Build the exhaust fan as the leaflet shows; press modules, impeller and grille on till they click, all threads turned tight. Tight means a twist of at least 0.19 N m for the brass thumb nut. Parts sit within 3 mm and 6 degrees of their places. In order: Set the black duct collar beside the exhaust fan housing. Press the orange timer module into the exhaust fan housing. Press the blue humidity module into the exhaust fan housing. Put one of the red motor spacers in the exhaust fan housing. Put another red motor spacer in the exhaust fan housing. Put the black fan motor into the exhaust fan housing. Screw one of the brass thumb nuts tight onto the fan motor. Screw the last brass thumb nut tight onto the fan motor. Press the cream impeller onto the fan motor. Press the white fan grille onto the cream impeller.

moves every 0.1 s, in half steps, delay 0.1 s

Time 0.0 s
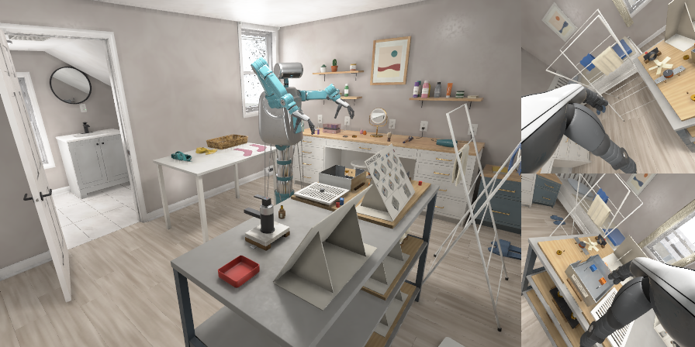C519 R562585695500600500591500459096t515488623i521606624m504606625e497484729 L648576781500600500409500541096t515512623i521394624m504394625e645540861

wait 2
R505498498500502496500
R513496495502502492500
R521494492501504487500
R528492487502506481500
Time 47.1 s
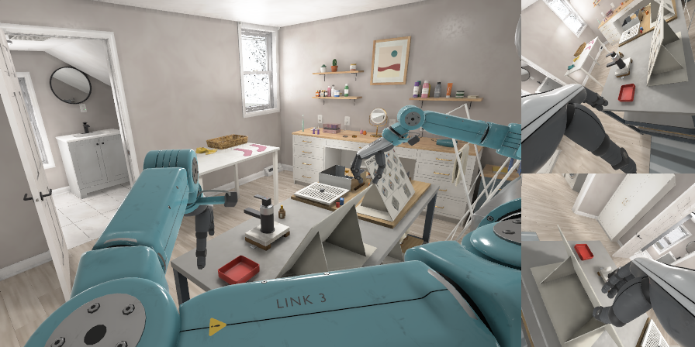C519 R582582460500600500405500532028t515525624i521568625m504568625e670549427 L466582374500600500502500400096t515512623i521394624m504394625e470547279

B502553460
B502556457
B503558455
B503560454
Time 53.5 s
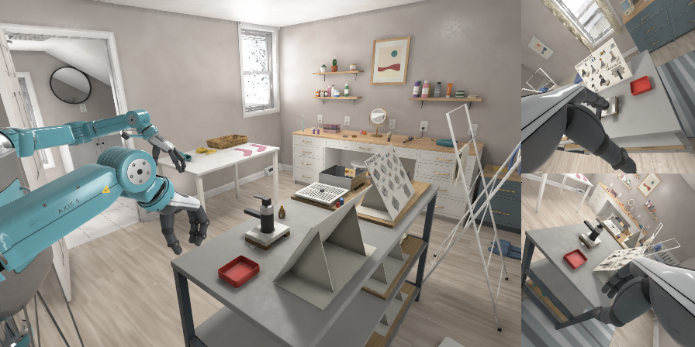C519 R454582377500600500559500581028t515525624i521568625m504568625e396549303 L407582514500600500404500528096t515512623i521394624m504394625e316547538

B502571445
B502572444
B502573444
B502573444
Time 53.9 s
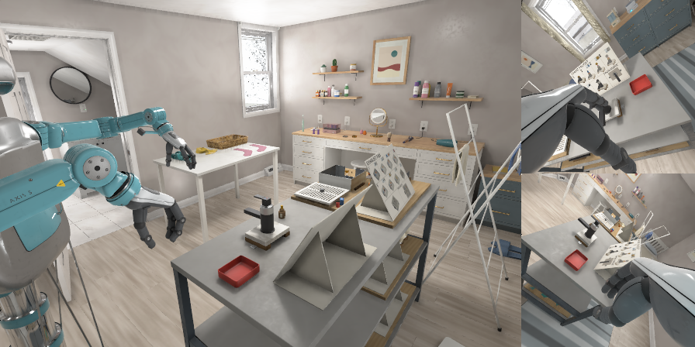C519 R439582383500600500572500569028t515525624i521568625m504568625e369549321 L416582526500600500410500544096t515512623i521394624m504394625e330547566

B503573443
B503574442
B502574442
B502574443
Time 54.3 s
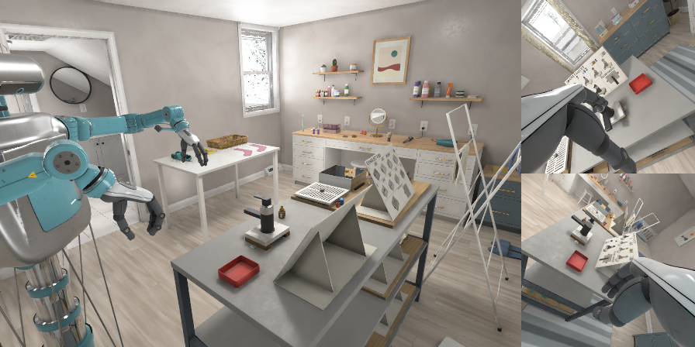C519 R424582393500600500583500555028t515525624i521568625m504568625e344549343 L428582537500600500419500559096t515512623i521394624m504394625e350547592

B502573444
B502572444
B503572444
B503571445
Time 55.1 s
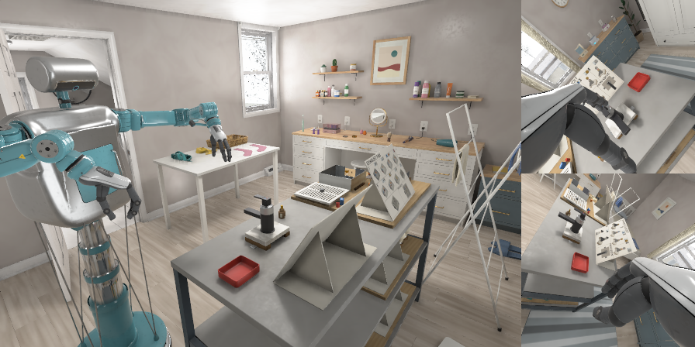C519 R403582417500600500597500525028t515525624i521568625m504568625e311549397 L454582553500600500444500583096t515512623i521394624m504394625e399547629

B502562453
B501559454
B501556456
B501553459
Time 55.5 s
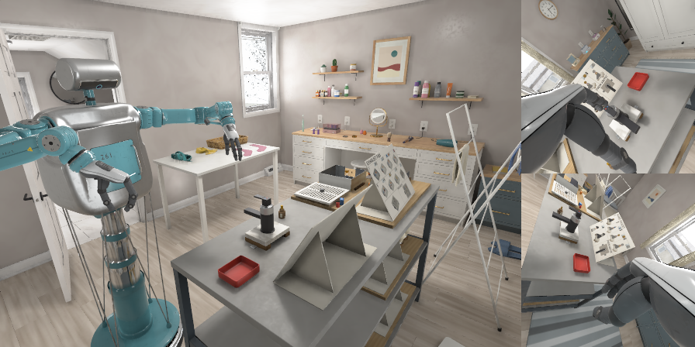C519 R397582429500600500599500511028t515525624i521568625m504568625e303549422 L466582556500600500456500590096t515512623i521394624m504394625e423547640

B501550461
B501547463
B500544466
B500541469
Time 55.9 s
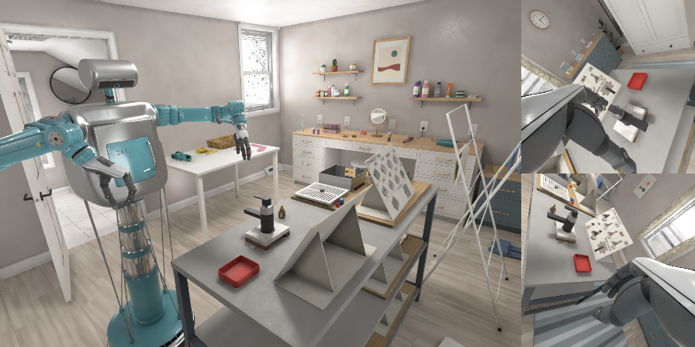C519 R393582440500600500600500499028t515525624i521568625m504568625e299549443 L477582558500600500466500594096t515512623i521394624m504394625e443547646

B500537471
B500533474
B500530477
B500526480
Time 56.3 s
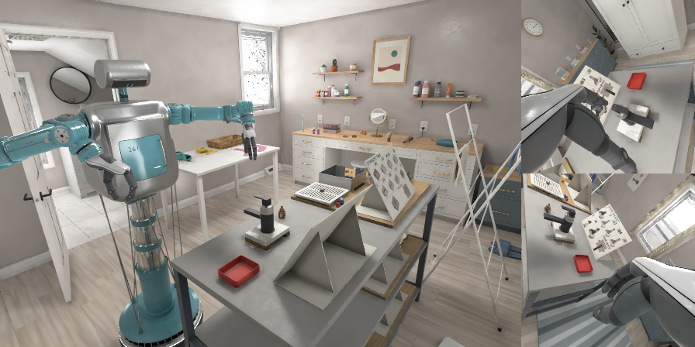C519 R391582447500600500600500491028t515525624i521568625m504568625e297549459 L484582558500600500474500597096t515512623i521394624m504394625e458547649

B500522483
B500517486
B500513490
B500510493
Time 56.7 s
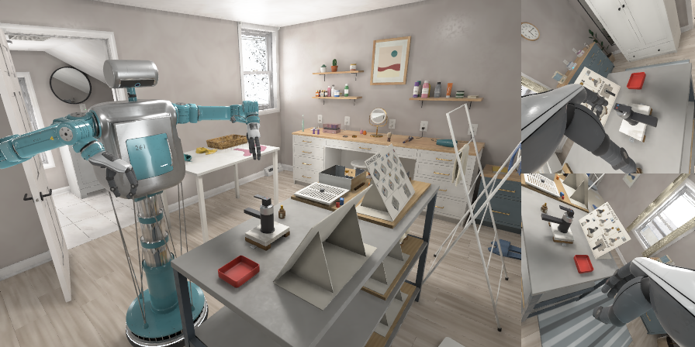C519 R390582451500600500599500487028t515525624i521568625m504568625e297549467 L488582558500600500479500598096t515512623i521394624m504394625e466547650

B500506496
hold
B500504500
B500509499
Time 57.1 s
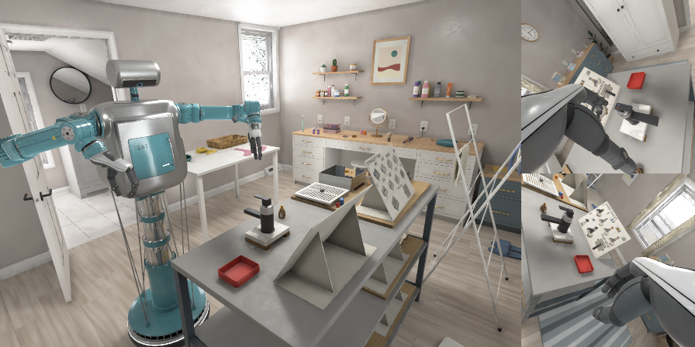C519 R390582452500600500599500486028t515525624i521568625m504568625e298549469 L489582558500600500479500598096t515512623i521394624m504394625e467547650

B500515499
B500520499
B500525498
B499530497
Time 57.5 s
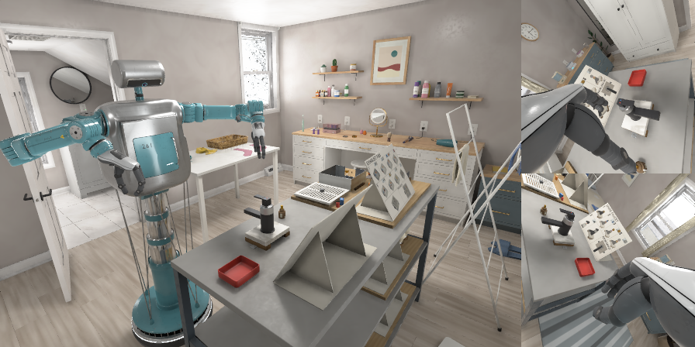C519 R395582458500600500599500486028t515525624i521568625m504568625e303549475 L495582564500600500480500598096t515512623i521394624m504394625e473547656

B499535498
B500539498
B500543497
B500548496
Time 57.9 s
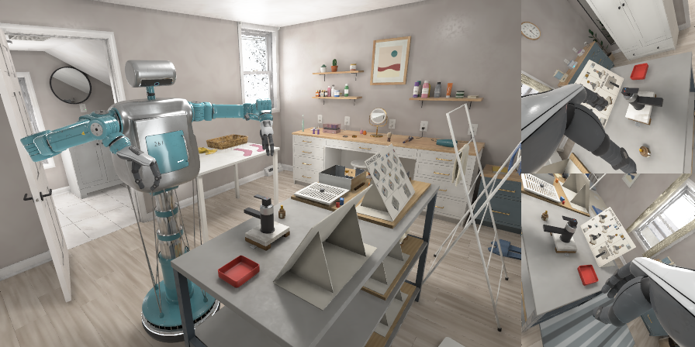C519 R406582470500600500599500485028t515525624i521568625m504568625e314549488 L506582575500600500480500598096t515512623i521394624m504394625e485547667

B500552496
B500555496
B500558496
B500562496
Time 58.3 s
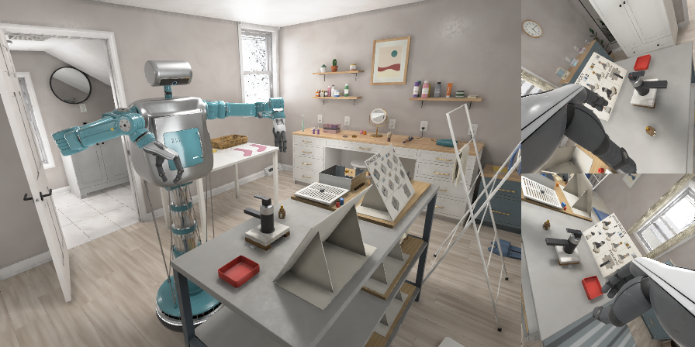C519 R421582487500600500599500483028t515525624i521568625m504568625e329549506 L522582591500600500482500598096t515512623i521394624m504394625e503547683

B500564496
B499566496
B499569495
B500571495
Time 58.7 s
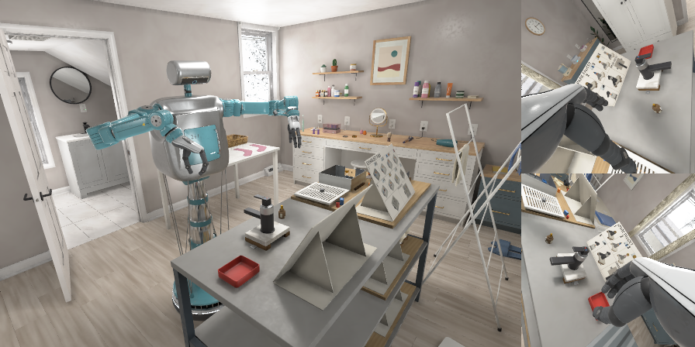C519 R440582508500600500598500482028t515525624i521568625m504568625e348549528 L542582610500600500483500599096t515512623i521394624m504394625e524547703

B500571495
B500572495
B500573495
B500573495
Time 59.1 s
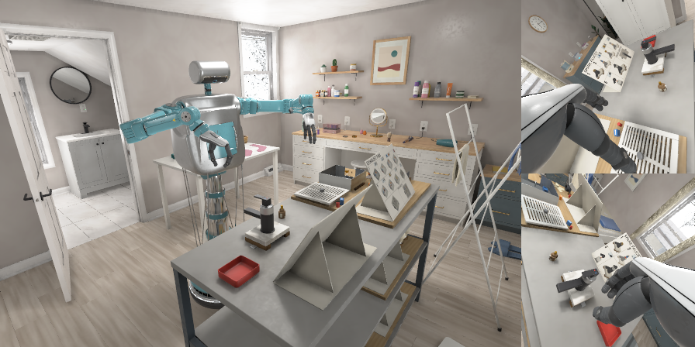C519 R460582530500600500598500481028t515525624i521568625m504568625e369549551 L565582630500600500485500599096t515512623i521394624m504394625e548547724

B500572495
B500571495
B500570496
B499569496
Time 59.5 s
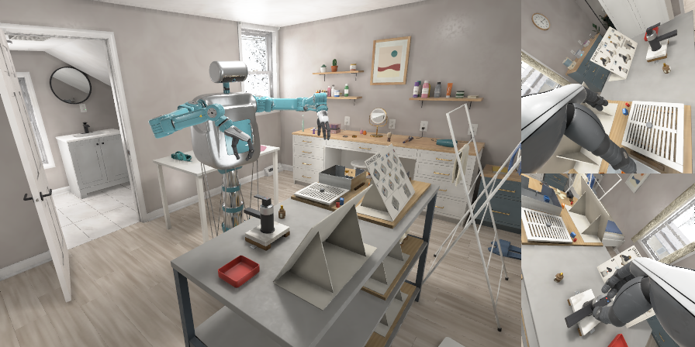C519 R482582552500600500598500479028t515525624i521568625m504568625e390549574 L587582650500600500486500599096t515512623i521394624m504394625e572547744

B499568495
B500565495
B500562496
B500560496
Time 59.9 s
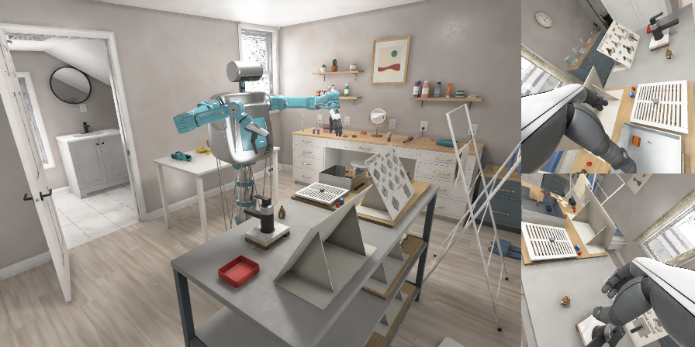C519 R501582571500600500598500478028t515525624i521568625m504568625e410549595 L608582669500600500487500599096t515512623i521394624m504394625e594547762

B500557496
B500553496
B500549497
B500545497
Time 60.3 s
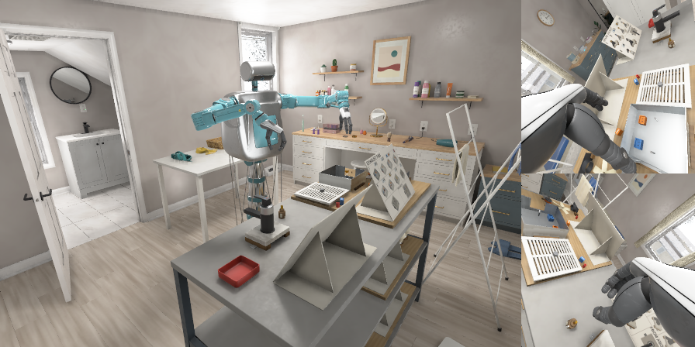C519 R517582587500600500597500477028t515525624i521568625m504568625e427549612 L626582683500600500489500599096t515512623i521394624m504394625e612547777

B500540497
B499536498
B499531498
B500526498
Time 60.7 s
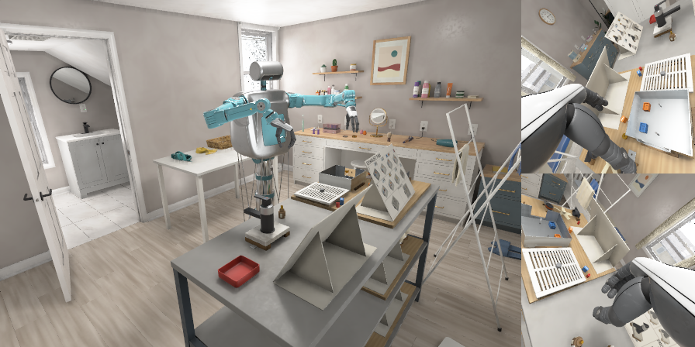C519 R528582598500600500597500476028t515525624i521568625m504568625e438549623 L637582693500600500489500599096t515512623i521394624m504394625e625547787

B500521498
B500517499
B500511500
B500506500
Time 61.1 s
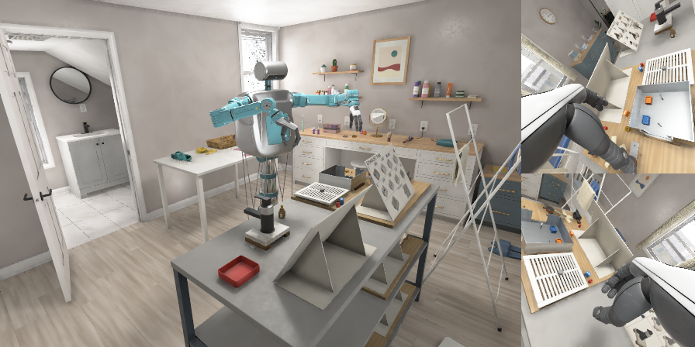C519 R534582603500600500597500476028t515525624i521568625m504568625e443549628 L643582697500600500490500599096t515512623i521394624m504394625e631547791

hold
hold
hold
hold
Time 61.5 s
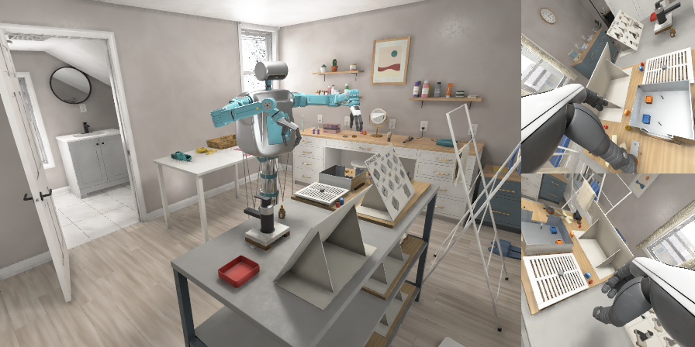C519 R534582603500600500597500476028t515525624i521568625m504568625e443549629 L643582697500600500490500599096t515512623i521394624m504394625e631547791

hold
B504499502
B516498509
B532497518
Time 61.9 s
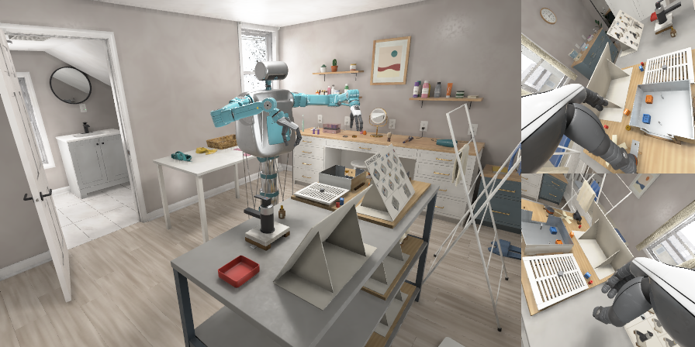C519 R536581601500600499597500477028t515525624i521568625m504568625e446549626 L644581698500600499489501599096t515512623i521394624m504394625e632547790

B544496525
B549495527
B545496525
B534497519
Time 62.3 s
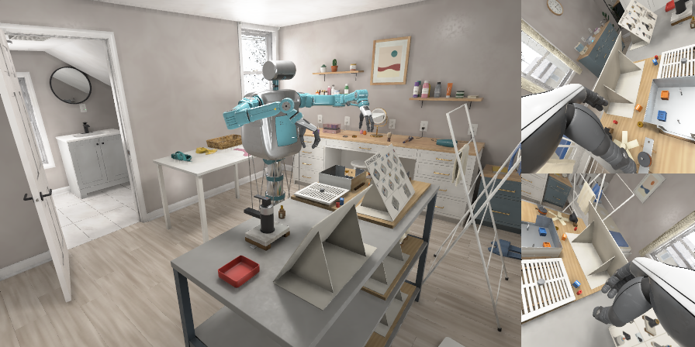C519 R560582587500600500599500484028t515525624i521568625m504568625e468549605 L661582691500600500481500598096t515512623i521394624m504394625e640547784

B517498510
hold
hold
hold
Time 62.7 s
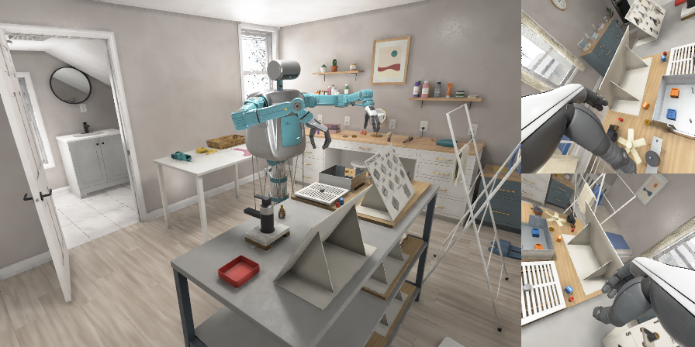C519 R565582585500600500599500486028t515525624i521568625m504568625e473549601 L664582691500600500479500598096t515512623i521394624m504394625e642547783

hold
hold
hold
hold
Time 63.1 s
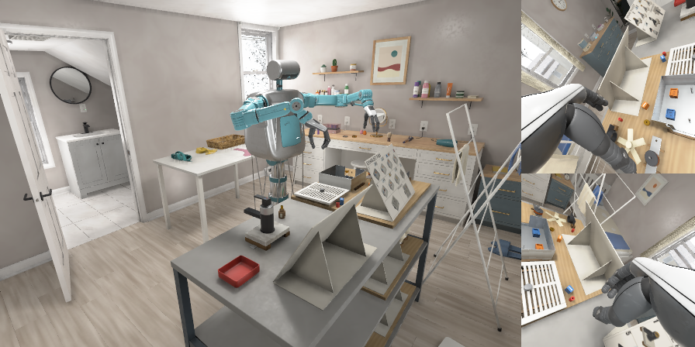C519 R565582585500600500599500486028t515525624i521568625m504568625e472549601 L664582691500600500479500598096t515512623i521394624m504394625e642547783

R518502505500488500500t500497500i500504500m500503500 L514500509500510500500t500497501i500503501m500503500
R544510506500472500500t500491500i500509500m500509500 L535506520500522500500t500492501i500508501m500509500
R573532512500454500500t500489500i500511500m500511500 L559522535500536500500t500489501i500511501m500512500
R590558515500444500500m500508500 L576538547500548500500t500488500i500512500m500512500
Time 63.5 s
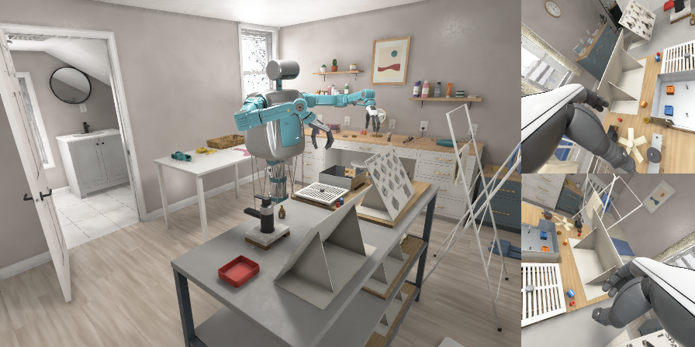C519 R573584586500600500600500505042t515519624i521575625m504576626e482551600 L670584695500600500494500600088t515505625i521402626m504401625e642548783

R583590516500448500500 L574564548500548500500t500496501i500502500m500501500
R565612511500460500500 L563588540500542500500t500483501i500510501m500505500
R542624507499472499500 L545602529501530499500t500498500i500501500m500501500
R525626504499482499500 L529604520500520497500t500485499i500510500m500506500
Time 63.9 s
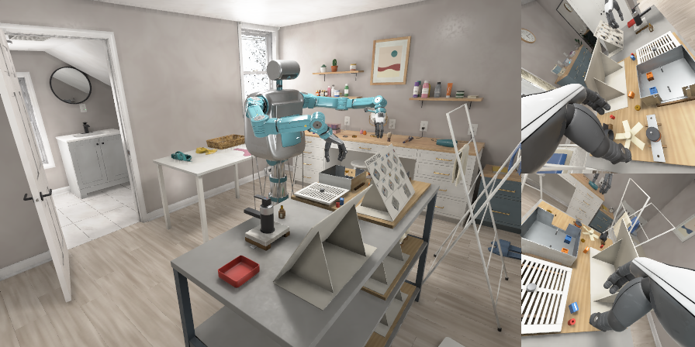C519 R588606589500600501594500535050t515514624i521579625m504579626e500561603 L684600703499600500523501597067t515492626i521412626m504408625e643554775

R513614502499490499500 L516594512500512497500t500506499i500497499m500502500
R507594502e521534516 L508578506t500505499i500498499
R504566502 L503554503
R501542499 L501534501501500499500i500499500
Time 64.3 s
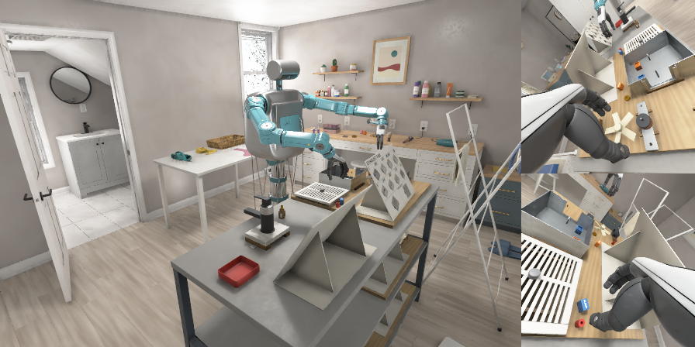C519 R590626589500600500592500539050t515514624i521579625m504579626e505569607 L686617705500600499529501596071t515496624i521410625m504410625e642561771

R500520500 L500516500t500501500
hold
hold
hold
hold
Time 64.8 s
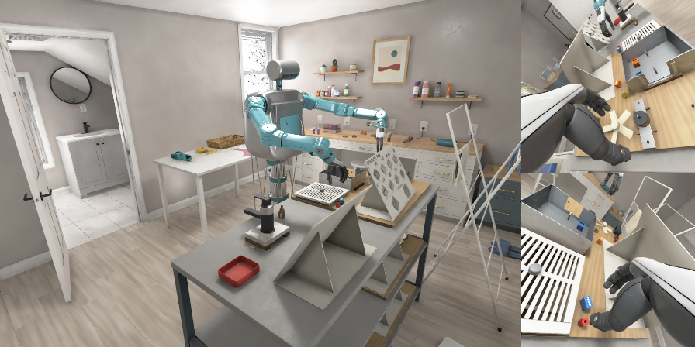C519 R590629589500600500592500539050t515514624i521579625m504579626e506570608 L686619705500600500529500596072t515497624i521410625m504410625e641562770

hold
R500498500500498500500e500502497 Le504496502
Re499506496 Le504500504
Re497508494 L500498500e504506504
Re496510493 Le504510504
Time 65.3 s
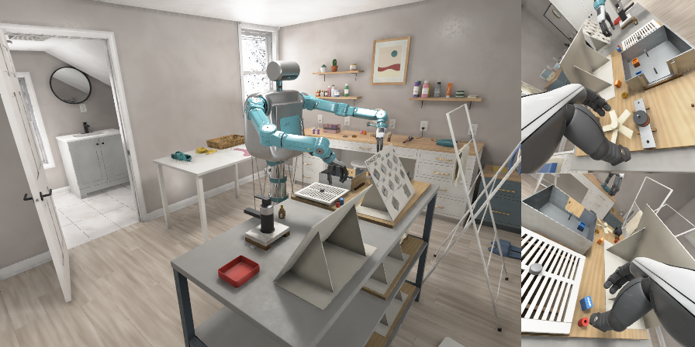C519 R590629589500600500592500540050t515514624i521579625m504579626e505571607 L686619705500600500529500596072t515497624i521410625m504410625e642562771

Re495512491 Le504512504
Re495514491 Le504516507
Re493516490 Le504516507
R500498500e493518490 L500498500e505518506
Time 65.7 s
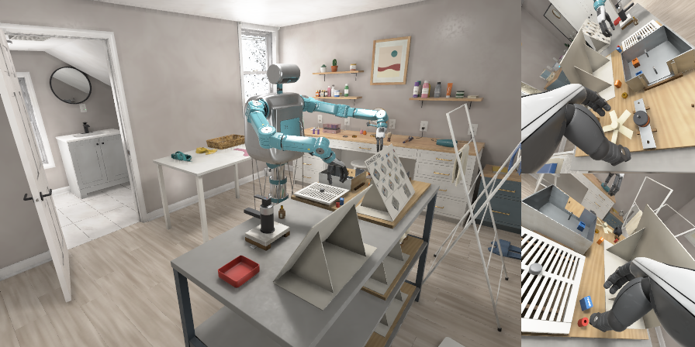C519 R590629589500600500592500540050t515514624i521579625m504579626e504574605 L686619705500600500529500596072t515497624i521410625m504410625e643565773

Re493520490 Le505520506
Re495522488 Le507522507
Re493524487 Le507522507
Re493524487 Le507524507
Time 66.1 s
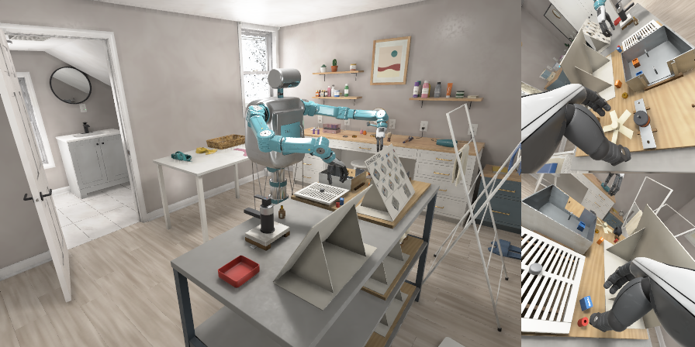C519 R590629589500600500592500540050t515514624i521579625m504579626e503579603 L686619705500600500529500596072t515497624i521410625m504410625e644570774

Re496524487 L500498500e507526505
Re496524487 Le507526505
Re496526487 Le507528505
Re496528487 Le508528503
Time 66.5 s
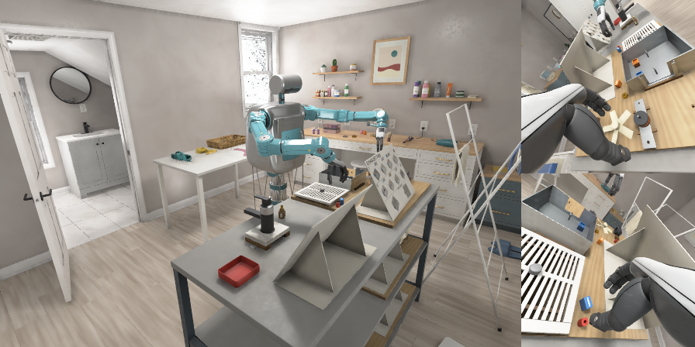C519 R590629589500600500592500540050t515514624i521579625m504579626e502584600 L686619704500600500529500596072t515497624i521410625m504410625e645575776

Re499528487 Le507530502
Re499526487 Le508528500
Re499526487 Le508530500
Re500528489 Le508530500
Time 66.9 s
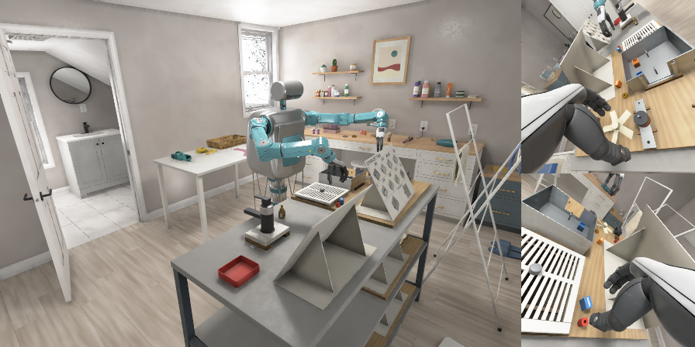C519 R590629589500600500592500540050t515514624i521579625m504579626e501589597 L686619705500600500529500596072t515497624i521410625m504410625e647581776

Re502528487 Le507528499
Re502528487 Le509530498
Re502528487 Le510532496
Re505528487 Le510532496
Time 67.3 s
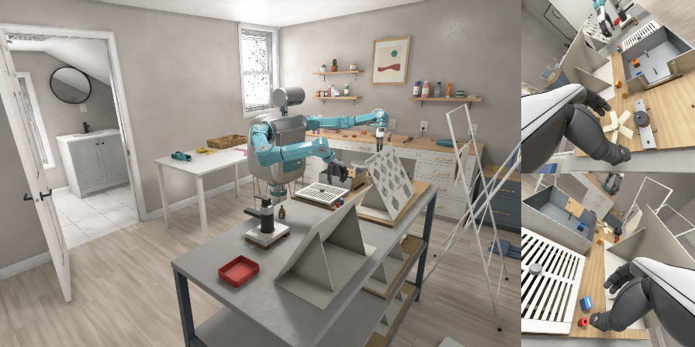C519 R590629589500600500592500540050t515514624i521579625m504579626e502595595 L686619704500600500529500596072t515497624i521410625m504410625e649588776

Re505528487 Le509530495
Re506528489 Le509530495
Re506526489 Le509528495
Re506526489 Le510528493
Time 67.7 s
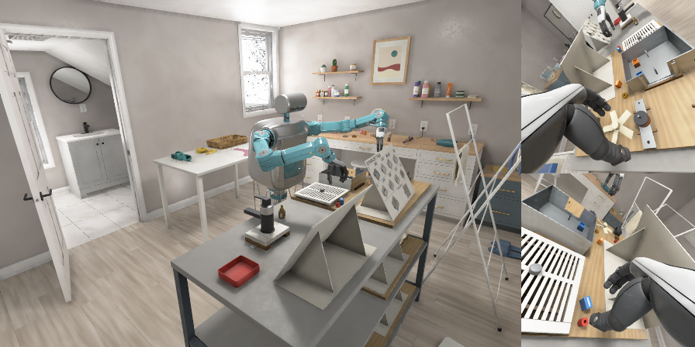C519 R590629589500600500592500540050t515514624i521579625m504579626e503601592 L686618705500600500529500596072t515497624i521410625m504410625e650594775

Re506526489 Le510530493
Re508526488 L500502500e510530491
R500502500e508526488 Le510530491
Re507524490 Le510526491
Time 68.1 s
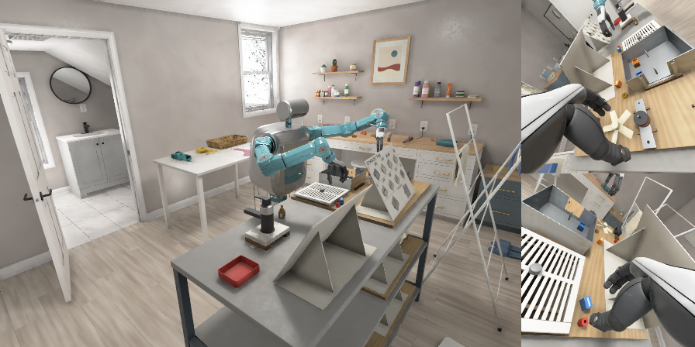C519 R590629589500600500592500540050t515514624i521579625m504579626e504607590 L686619705500600500529500596072t515497624i521410625m504410625e653600773

Re506518492 Le509520492
Re507514493 Le507516493
Re506514495 L500502500e506514495
Re504512496 Le506512495
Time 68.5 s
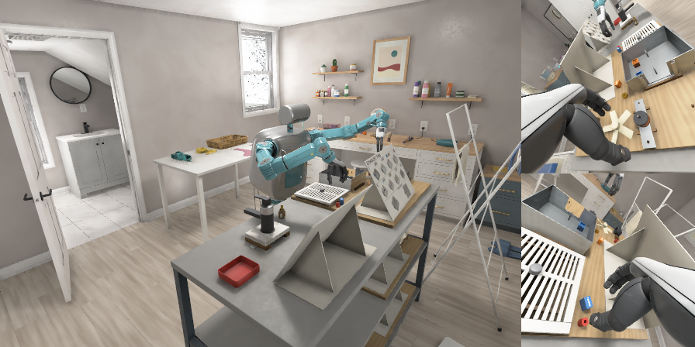C519 R590629589500600500592500540050t515514624i521579625m504579626e505610588 L686619705500600500529500596072t515497624i521410625m504410625e654604772

R500502500
R500504500e503508497 Le503508497
L500502500
hold
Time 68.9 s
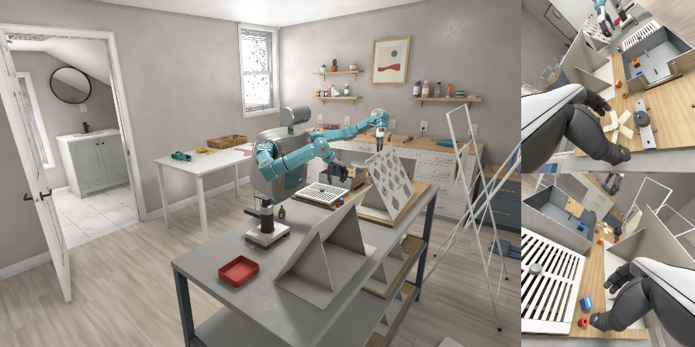C519 R590629589500600500592500540050t515514624i521579625m504579626e506612588 L686619705500600500529500596072t515497624i521410625m504410625e655606771

hold
hold
hold
hold
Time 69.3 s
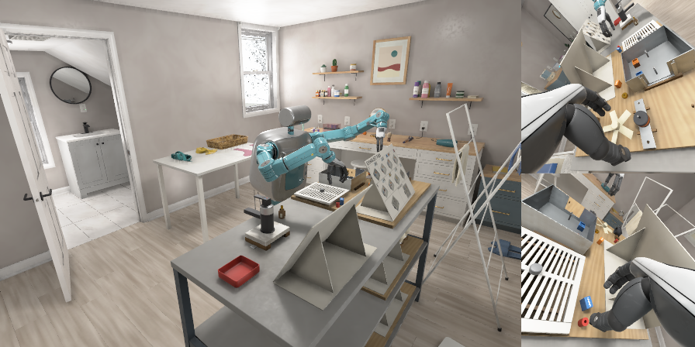C519 R590629589500600500592500540050t515514624i521579625m504579626e506612588 L686619705500600500529500596072t515497624i521410625m504410625e655606771

hold
R500500500 L508502482498506491500t500499500
L516504461495514483500t500490500i500506500m500503500
L528508433490524471500t500497500i500502500m500502500
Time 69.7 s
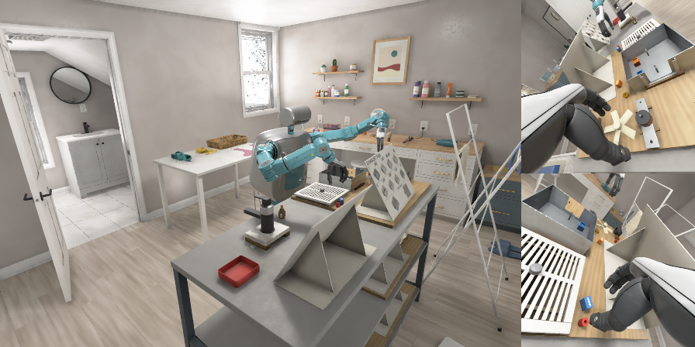C519 R590629589500600500592500540050t515514624i521579625m504579626e506612588 L688619701506600498533500594070t515495624i521411625m504410625e655606769

L541512411483532461500t500491500i500506500m500504500
L545524399476536457500t500502500i500499500m500501500
L545538399474536456500i500499500m500501500
L544560408475534461500i500499500
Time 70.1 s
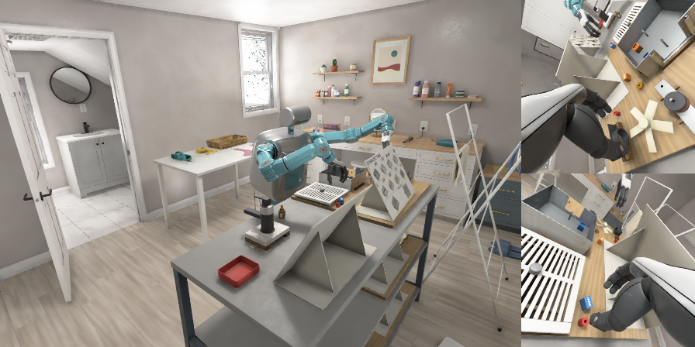C519 R590629589500600500592500540050t515514624i521579625m504579626e506612588 L697624680531593478555501583063t515491624i521413625m504413625e657609756

L539576424477528466500e501540469
L528580447483520478500
L515574470488512487500
L506558486
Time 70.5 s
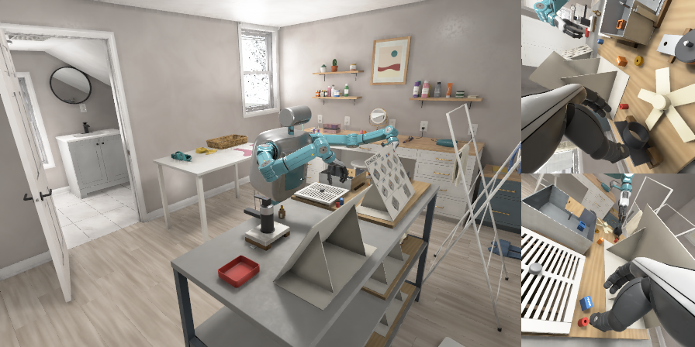C519 R590629589500600500592500540050t515514624i521579625m504579626e506612588 L704639667541583462568500573065t515493624i521413625m504413625e657617751

L502540496
L501520499499500499500
hold
hold
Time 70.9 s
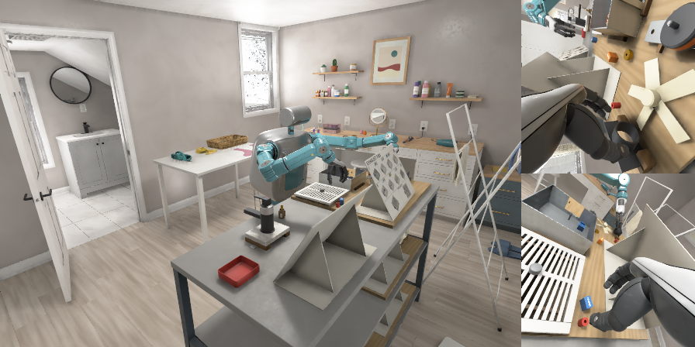C519 R590629589500600500592500540050t515514624i521579625m504579626e506612588 L704644667542582460568500573065t515493624i521413625m504413625e657620752

hold
L504506496500498500500
L509514489501496501500
L512524486501496501500
L515530486
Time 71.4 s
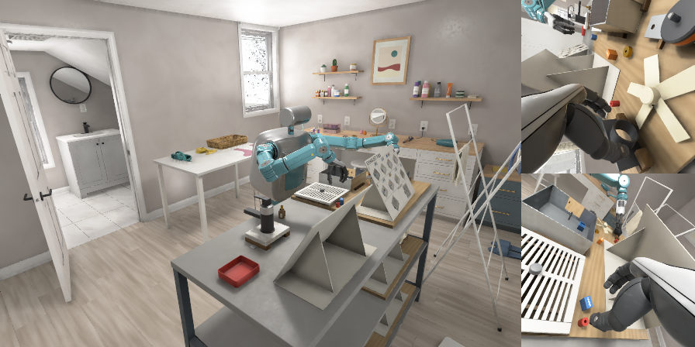C519 R590629589500600500592500540050t515514624i521579625m504579626e506612588 L706647665542582462567500574065t515493624i521414625m504413625e657620749

L516532488
L515528486
L510518491
L506510495
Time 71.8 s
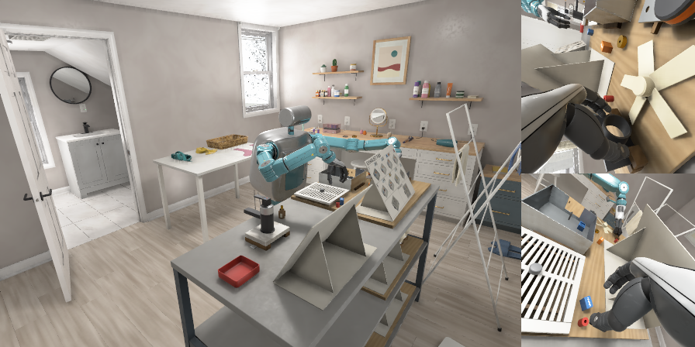C519 R590629589500600500592500540050t515514624i521579625m504579626e506612588 L709652662542582462567500574065t515493624i521414625m504413625e656622744

hold
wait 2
L500502500t500495500i500505500m500505500
L501504499
Lt500495500i500505500m500505500
